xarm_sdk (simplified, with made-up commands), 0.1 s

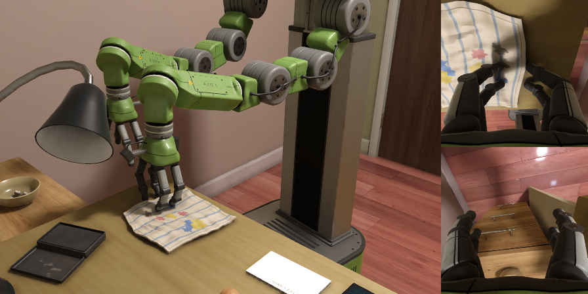R 635 -38 766, 0 0 -100, 0 100 0, 126, tips 18 -74 147, 18 74 147, -18 74 147, -18 -74 147. L 682 222 756, 7 1 -100, 6 -100 0, 36, tips 18 26 147, 18 -26 147, -18 -26 146, -18 26 146. Camera 1121 1023 1284, -55 -73 -41, -79 61 0
right.set_servo_cartesian([634.8, -38.4, 765.9, 180.0, 0.0, -180.0])
right.set_gripper_position(850)
right.move_thumb(18.4, -73.8, 146.7)
right.move_index(18.4, 73.6, 146.7)
right.move_middle(-18.4, 73.6, 146.7)
right.move_ring(-18.4, -73.6, 146.7)
left.set_servo_cartesian([682.4, 221.8, 756.3, -180.0, -4.2, 3.7])
left.set_gripper_position(242)
left.move_thumb(18.4, 25.8, 146.7)
left.move_index(18.4, -26.1, 146.6)
left.move_middle(-18.4, -25.9, 146.2)
left.move_ring(-18.4, 26.0, 146.4)

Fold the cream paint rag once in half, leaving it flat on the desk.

right.set_servo_cartesian([635.3, -38.2, 765.3, 180.0, 0.0, -180.0])
left.set_servo_cartesian([682.9, 223.3, 751.3, -180.1, -4.1, 3.7])
left.set_gripper_position(196)
left.move_thumb(18.4, 20.8, 146.7)
left.move_index(18.4, -21.1, 146.6)
left.move_middle(-18.4, -21.9, 146.2)
left.move_ring(-18.4, 21.0, 146.4)
